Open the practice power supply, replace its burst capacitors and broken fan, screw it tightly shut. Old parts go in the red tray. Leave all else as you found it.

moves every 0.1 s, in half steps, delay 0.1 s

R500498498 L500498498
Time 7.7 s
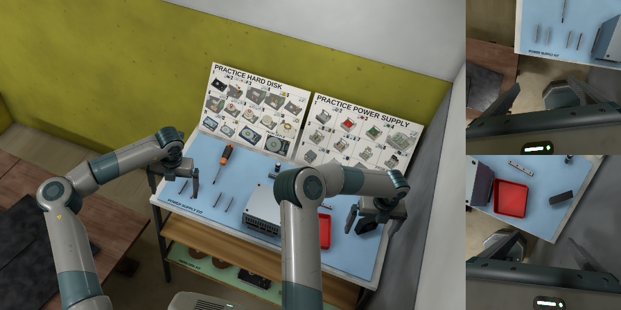C551 R624827435500600500600500490128e550727406 L465823467500600500600500490128e393768423

B502502501
B507508504
B515516507
B523524511
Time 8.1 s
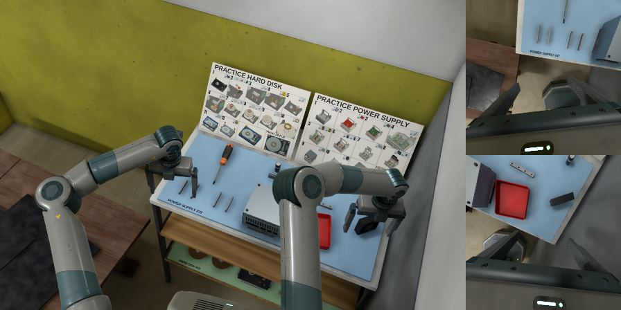C551 R621827438500600500600500491128e547727410 L462823469499600500600501491128e390768425

B530531514
B535538518
B540543520
B544547522
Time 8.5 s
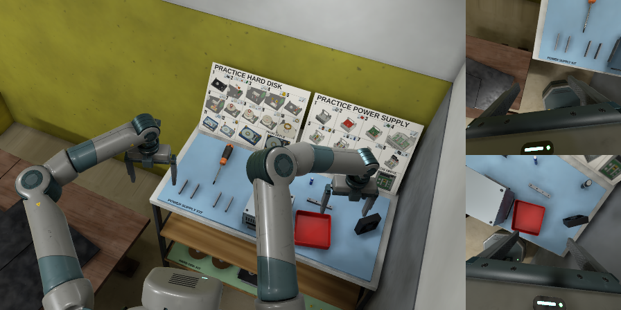C551 R599827460500600500600500496128e528727427 L439824483500600500600500496128e370768435

B546550523
B547552524
B547552524
B547550524
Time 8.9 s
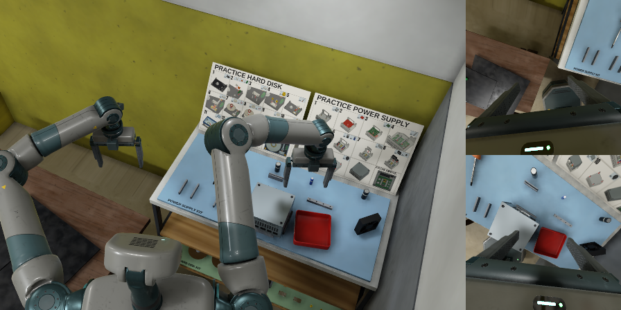C551 R569827488500600500600500503128e500727450 L407824500500600500600500503128e342768447

B544548523
B541544521
B536539518
B530532515
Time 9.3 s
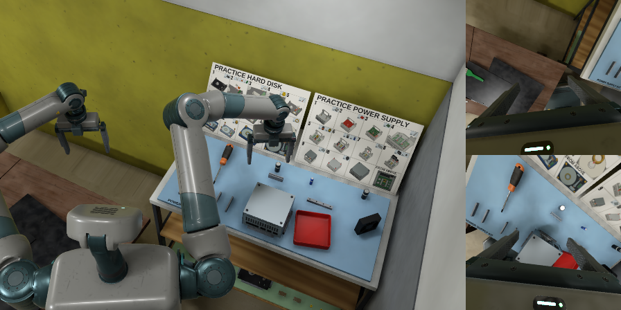C551 R540827511500600500600500509128e473727469 L378824513500600500600500509128e316768457

B523525512
B517517508
B509510505
hold
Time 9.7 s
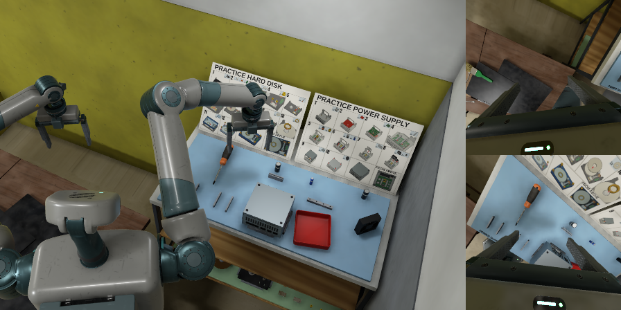C551 R527827521500600500599500512128e462727477 L365824519500600500599500512128e305768460

hold
hold
hold
hold
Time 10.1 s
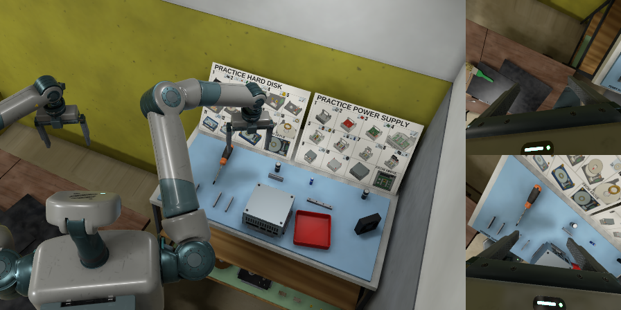C551 R528827520500600500599500512128e462727477 L366823518500600500599500512128e305768460

R498500500
hold
hold
hold
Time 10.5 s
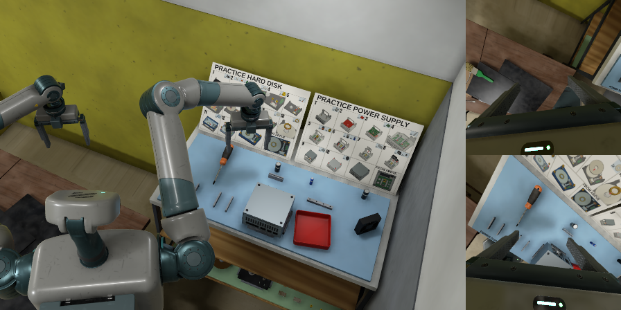C551 R527827520500600500599500512128e462727477 L365823518500600500599500512128e305768460

hold
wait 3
R505498497500502500500
R507498497502504500500
R511498498502504498500
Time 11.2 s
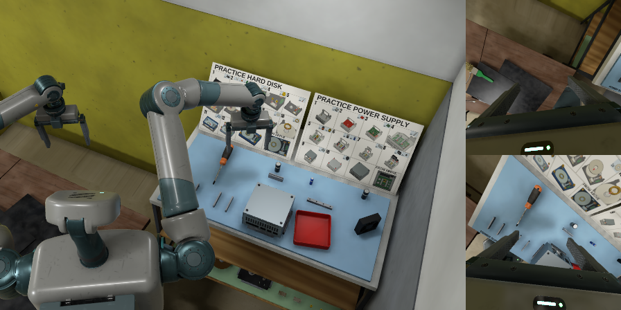C551 R528827520500600500599500511128e462727477 L365823518500600500599500512128e305768460

R514498498502506498500e499514508
R519498497503508496500e498518510
R521498497505510497500e498520512
R525496498505510497500e498520512
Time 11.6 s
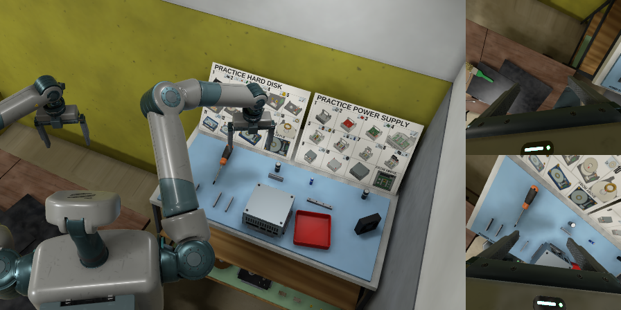C551 R530827520501600501600498507128e462728477 L365823518500600500599500512128e305768460

R529496499507512497500e500522512
R533494497507514497500e500524514
R535494498507516495500e500524514
R539492498507516493500e498526514
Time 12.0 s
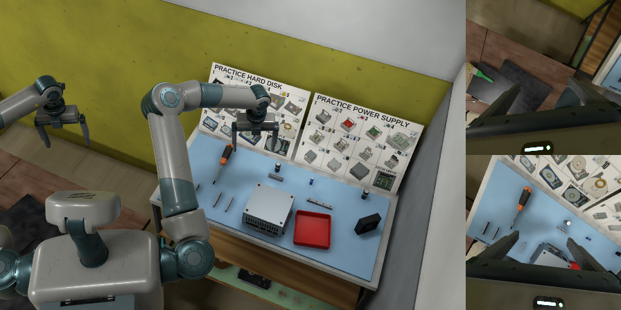C551 R535826520503600504600497500128e462731479 L366823518500600500599500512128e305768460

R541492499509516493500e498528514
R545488499510518491500e497532516
R549484500511520492500e497532516
R551482500514520490500e497532516
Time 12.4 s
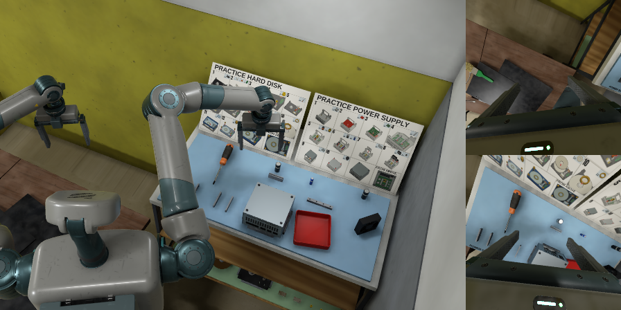C551 R541825520508599509599493490128e461734481 L366823518500600500599500512128e305768460

R553480500514520490500e497534516
R557476501516520488500e497538518
R558472503516522486500e497542518
R560466504518522487500e495542517
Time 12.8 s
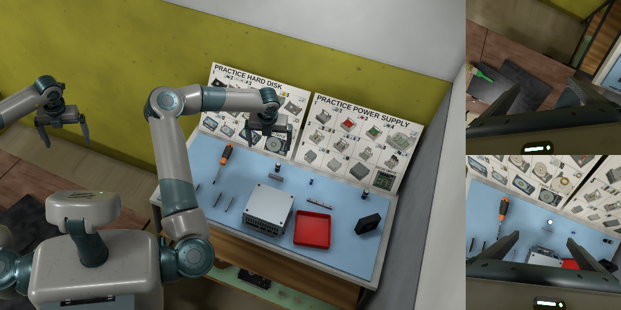C551 R550821521515598515597488478128e461739483 L366823518500600500599500512128e305768460

R562462506519522485500e495544517
R564454506521522483500e495546517
R563448508523520481500e493550517
R563442508526520480500e493548515
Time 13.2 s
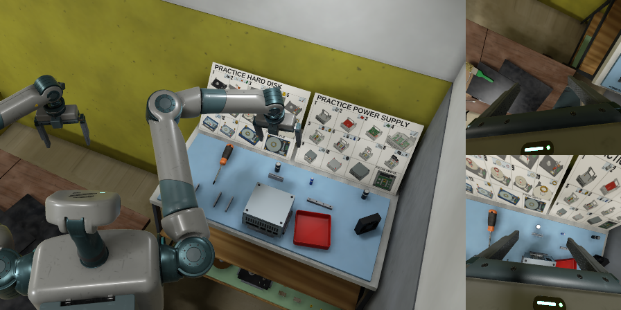C551 R559815522525594523592483466128e460745486 L366823518500600500599500512128e305768460

R561434510528518478500e493552515
R559426512528518476500e492554515
R554418515528516476500e492556515
R550408518530514475500e492560515
